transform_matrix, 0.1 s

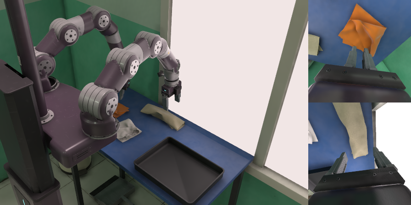R 573 -81 114, 7 0 -100, 100 1 7, 78. L 467 200 77, -1 17 -98, -41 90 16, 21. Base. Camera -444 -913 1041, 60 56 -58, 69 -72 1
right matrix: -0.009 0.997 0.071 0.573 1.000 0.009 0.003 -0.081 0.002 0.071 -0.997 0.114; gripper: 0.078
left matrix: -0.910 -0.414 -0.011 0.467 -0.410 0.896 0.173 0.200 -0.062 0.163 -0.985 0.077; gripper: 0.021
base: 0.000 0.000 0.000

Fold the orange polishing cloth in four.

right matrix: -0.009 0.997 0.071 0.573 1.000 0.009 0.002 -0.081 0.001 0.071 -0.997 0.114
left matrix: -0.843 -0.538 -0.011 0.479 -0.535 0.836 0.121 0.228 -0.056 0.108 -0.993 0.072
